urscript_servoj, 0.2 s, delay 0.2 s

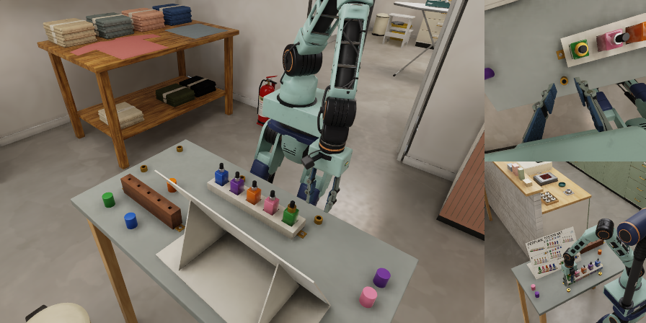R joints -58 31 -17 120 17 31 28, 332 286 92, 0 0 -100, 1 -100 0, 46. Torso joints 409. Base. Camera 994 540 701, -63 -52 -58, -65 76 2
servoj([-1.0062, 0.5451, -0.2922, 2.0906, 0.2956, 0.5432, 0.4886])
rq_move(170)
set_torso([0.409])
set_base([0.000, 0.000, 0.0000])

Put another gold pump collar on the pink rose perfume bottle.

servoj([-0.9898, 0.6184, -0.2443, 2.0989, 0.3349, 0.4566, 0.4765])
set_base([0.000, 0.000, -0.0001])
